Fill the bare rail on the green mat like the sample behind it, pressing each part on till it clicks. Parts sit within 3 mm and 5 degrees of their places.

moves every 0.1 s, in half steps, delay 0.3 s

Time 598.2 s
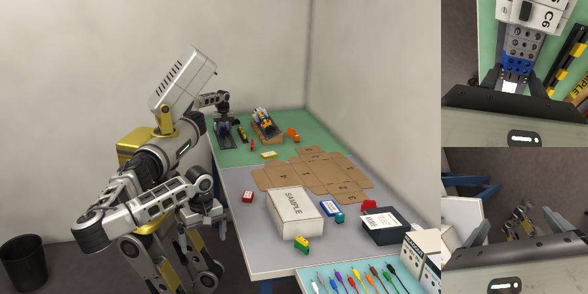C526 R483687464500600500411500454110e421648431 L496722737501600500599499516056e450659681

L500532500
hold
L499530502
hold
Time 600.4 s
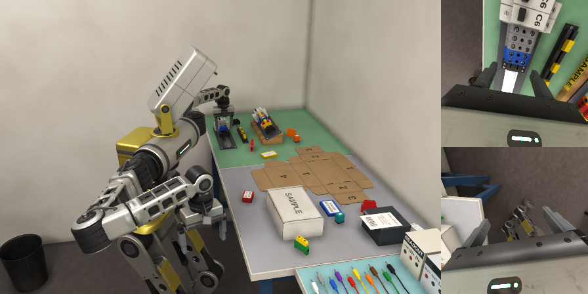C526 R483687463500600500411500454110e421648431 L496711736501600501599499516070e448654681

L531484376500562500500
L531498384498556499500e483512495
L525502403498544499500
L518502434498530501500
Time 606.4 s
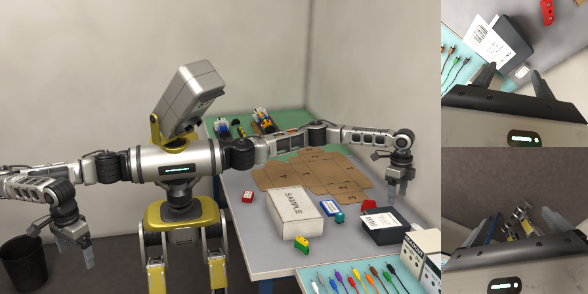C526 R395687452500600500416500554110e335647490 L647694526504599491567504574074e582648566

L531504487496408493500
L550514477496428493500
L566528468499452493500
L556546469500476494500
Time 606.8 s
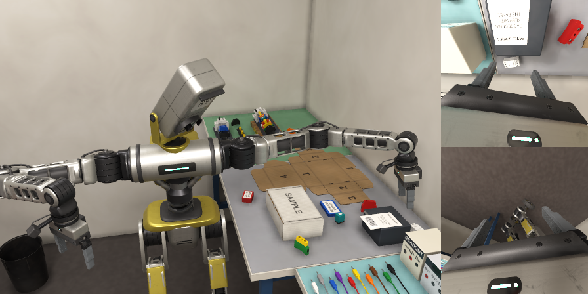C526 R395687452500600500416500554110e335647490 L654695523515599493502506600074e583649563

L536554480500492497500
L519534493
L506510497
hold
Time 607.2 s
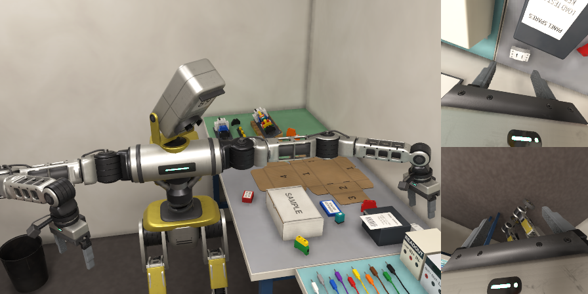C526 R395687452500600500416500554110e335647490 L666703517521598498471508595074e587651547

hold
hold
hold
L497528508499500501505
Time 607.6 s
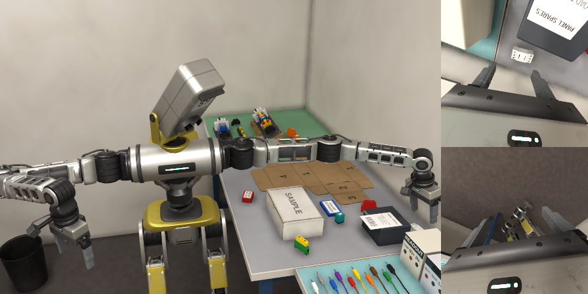C526 R395687452500600500416500554110e335647490 L667705517521598498471508595074e588652542

L494554514500498503500
L495566515500498503500
L497568511500498503500
L498560507
L499548501
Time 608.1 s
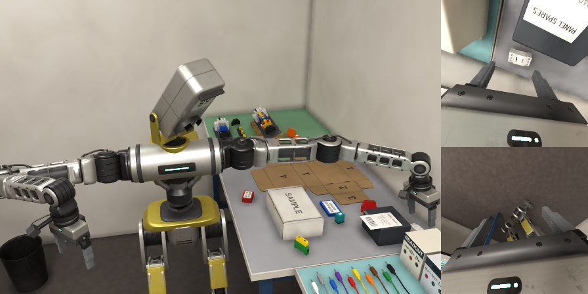C526 R395687452500600500416500554110e335647490 L667711518520598498470508595079e588652543

L500526500
hold
hold
L500500500500500500460
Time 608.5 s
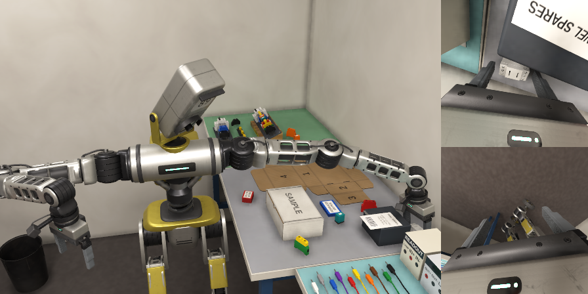C526 R395687452500600500416500554110e335647490 L666725520519598498469508595079e588656540

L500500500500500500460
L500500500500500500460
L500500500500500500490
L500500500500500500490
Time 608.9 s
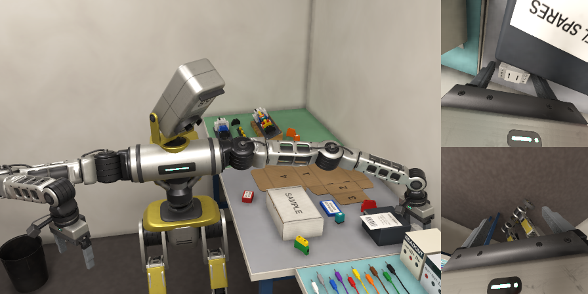C526 R395687452500600500416500554110e335647490 L666726520519598498469508595057e588656539

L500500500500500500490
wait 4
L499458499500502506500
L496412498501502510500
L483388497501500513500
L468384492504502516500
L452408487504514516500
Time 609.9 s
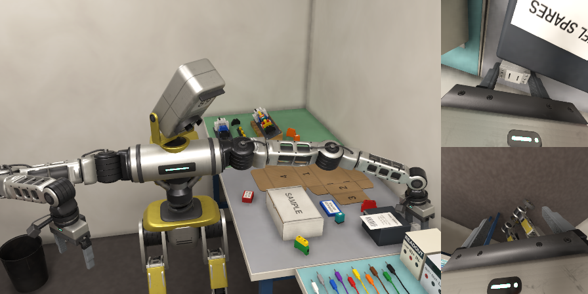C526 R395687452500600500416500554110e335647490 L666722519517598498470507595057e588656539

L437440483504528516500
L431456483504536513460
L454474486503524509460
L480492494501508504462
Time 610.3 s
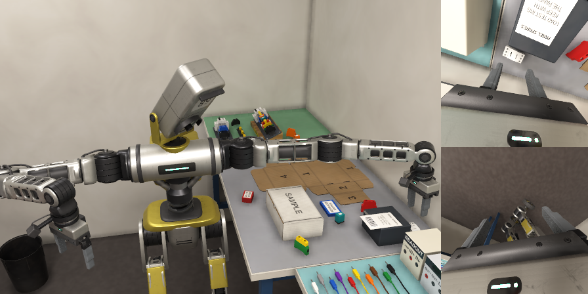C526 R395687452500600500416500554110e335647490 L660699517507600499474503596047e588650541

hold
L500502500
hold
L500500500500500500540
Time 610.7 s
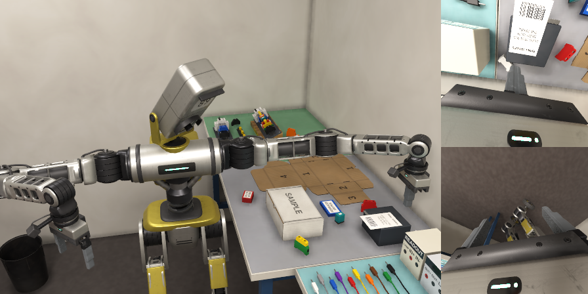C526 R395687452500600500416500554110e335647490 L650693514501600500490500600000e587650548

L507508499499512496540
L519522493497530491540
L527530491497542489532
L529530489496546487500
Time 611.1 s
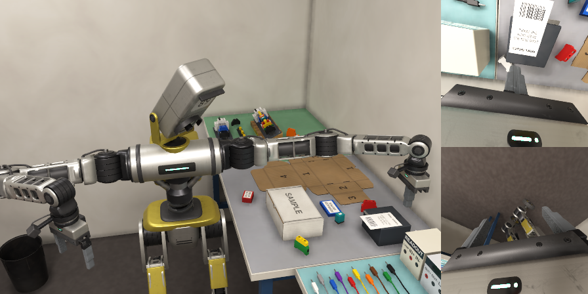C526 R395687452500600500416500554110e335647490 L650693514501600500492500600028e587650548

L529530489495546486500
L529530489495546486500
L529530489496546487500
L527530488496544487500
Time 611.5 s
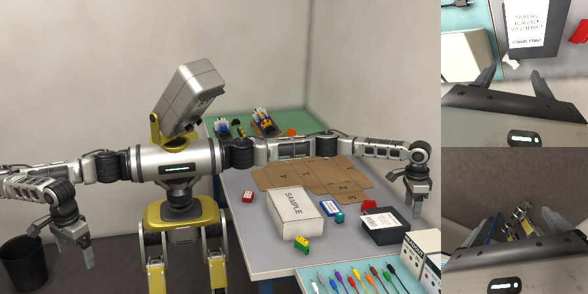C526 R395687452500600500416500554110e335647490 L656699513509600496523502597072e587651548

L519522491497532489500
L509510497500514494500
hold
hold
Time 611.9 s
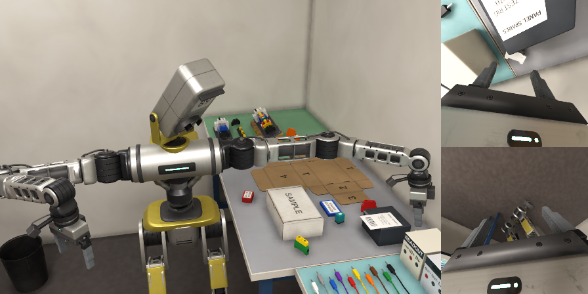C526 R395687452500600500416500554110e335647490 L662705511516598490552501586072e587651547

L499528499
L500558500
L500568500
L500564500
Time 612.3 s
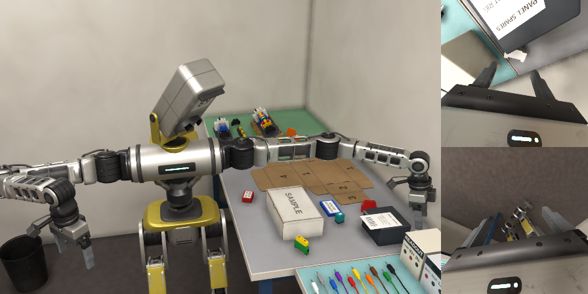C526 R395687452500600500416500554110e335647490 L663707510517598488557500582072e587651546

L500554500
L501542501
L500522500
L500506500
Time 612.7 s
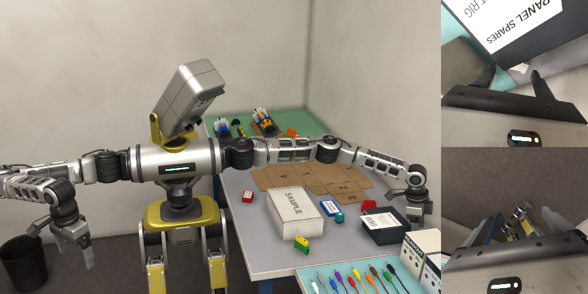C526 R395687452500600500416500554110e335647490 L663720510517598489557499582072e588653544

hold
L500500500500500500460
L500500500500500500460
L500500500500500500460
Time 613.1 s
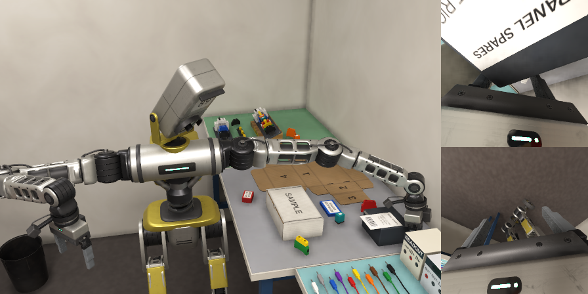C526 R395687452500600500416500554110e335647490 L663726510517598489557500582072e588655542

L500500500500500500490
L500500500500500500490
L500500500500500500490
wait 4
L500486500
L500470500
L500450500
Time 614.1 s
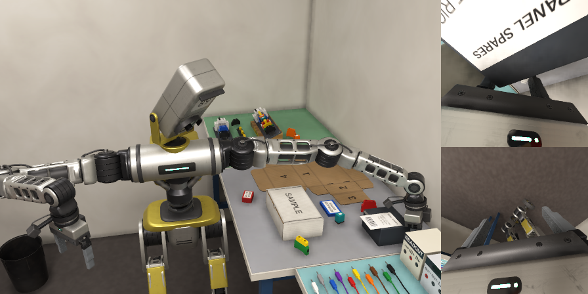C526 R395687452500600500416500554110e335647490 L663726510517598489557500582056e588655542

L500434500
L500418500
L496410498500500503500
L483414497505500509500
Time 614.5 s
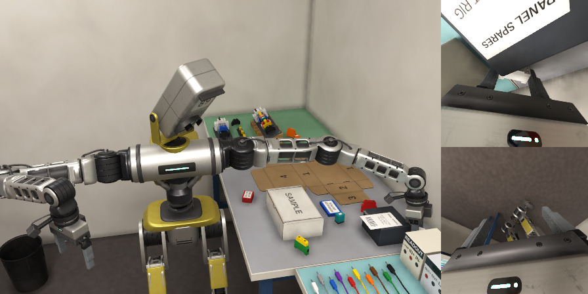C526 R395687452500600500416500554110e335647490 L663718510517598489557500582056e588652545

L463424493511504514500
L431442485515524516500
L403460476515544516500
L387478474512558513500
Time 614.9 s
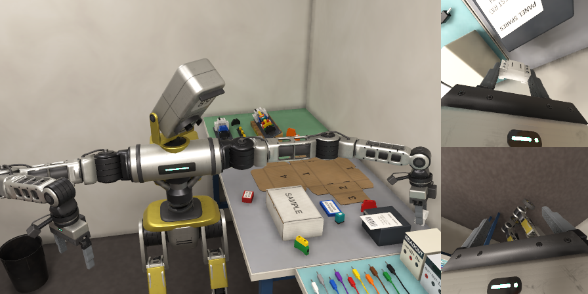C526 R395687452500600500416500554110e335647490 L661701510515598490557500582056e588651545

L385494471510564510500e493504548
L400502476506554506500e495508538
L424502481501538504500e495504530
L458502490500520503500e498500516
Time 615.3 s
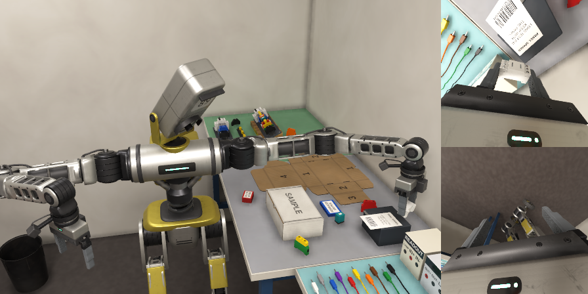C526 R395687452500600500416500554110e335647490 L642691505503600498578499563056e587650552

L485504495
hold
hold
L500500500
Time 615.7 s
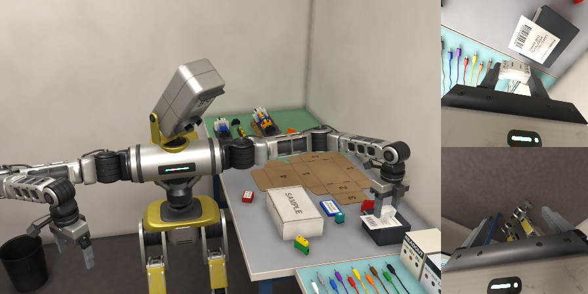C526 R395687452500600500416500554110e335646490 L626691501501600500593499537056e585650559

B494500500
B482500499
B470500498
B459500498
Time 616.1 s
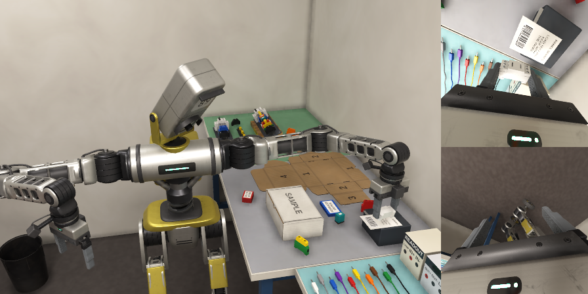C526 R395687452500600500416500554110e335647490 L626691501500600500593500537056e585651558

B450500497
B443500497
B439500497
B437500496
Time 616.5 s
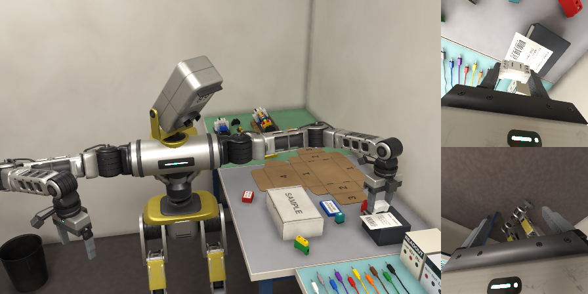C526 R392687466500600500416500555110e332647509 L623691514500600500593500536056e582651575

B438501496
B441501497
B447500497
B455500497
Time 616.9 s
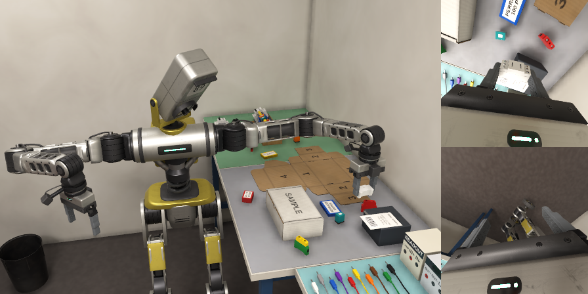C526 R387687491500600500417500556110e328647530 L619691536500600500594500535056e579651595

B464500498
B475500499
B487500499
B497500501
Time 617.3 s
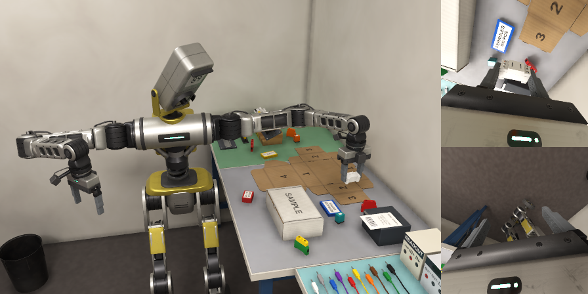C526 R383687518500600500418500557110e324647559 L615691561500600500594500534056e575651621

B501500507
B501500514
B500500522
B499500529
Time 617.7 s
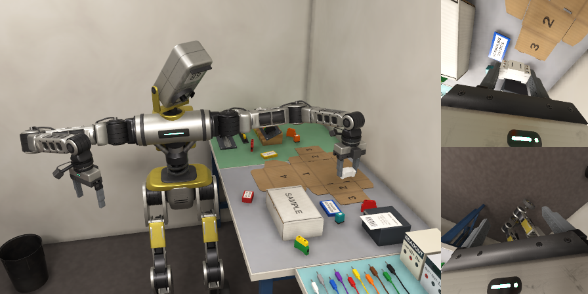C526 R382687523500600500418500557110e324647562 L614691566500600500594500534056e575651624

R501500499 L501500501 B499500535
B499500541
L500500503 B500500548
B500500554
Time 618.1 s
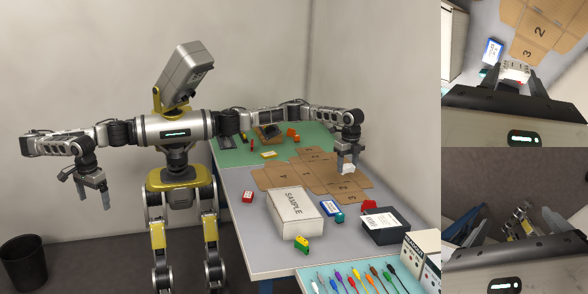C526 R389687518500600500413500550110e329646551 L617691578500600500591500541056e573651636

B500500559
B500500564
B500500568
R502500499 B500500572
